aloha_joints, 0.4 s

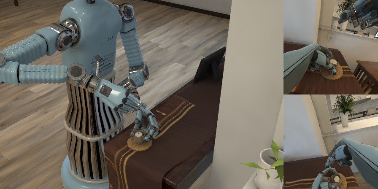R joints 0 89 -2 138 34 -29 113, 489 -190 195, 13 76 -64, 98 -18 0, 13, tips 17 63 127, 16 116 128, 7 69 82, -9 63 72, -20 61 62. L joints 24 6 -51 107 -24 -55 97, 488 -185 33, 12 -77 -63, -99 -11 -6, 47, tips 17 -58 128, 26 -122 128, 7 -121 128, -9 -65 58, -21 -62 51. Torso joints 316. Camera 1172 -971 875, -55 65 -53, 77 64 -2
[0.419, 0.103, -0.884, 1.873, -0.416, -0.955, 1.696, 0.43, 0.017, -0.058, 0.128, 0.026, -0.122, 0.128, 0.007, -0.121, 0.128, -0.009, -0.065, 0.058, -0.021, -0.062, 0.051, 0.004, 1.561, -0.041, 2.404, 0.597, -0.513, 1.965, 0.12, 0.017, 0.063, 0.127, 0.016, 0.116, 0.128, 0.007, 0.069, 0.082, -0.009, 0.063, 0.072, -0.020, 0.061, 0.062, 0.316]

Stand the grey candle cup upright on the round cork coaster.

[0.410, 0.125, -0.878, 1.903, -0.403, -0.960, 1.689, 0.85, 0.016, -0.035, 0.127, 0.026, -0.144, 0.128, 0.007, -0.143, 0.128, -0.009, -0.063, 0.065, -0.020, -0.061, 0.057, 0.004, 1.561, -0.039, 2.405, 0.598, -0.514, 1.965, 0.13, 0.017, 0.062, 0.127, 0.016, 0.116, 0.128, 0.007, 0.069, 0.082, -0.009, 0.062, 0.071, -0.020, 0.061, 0.062, 0.316]
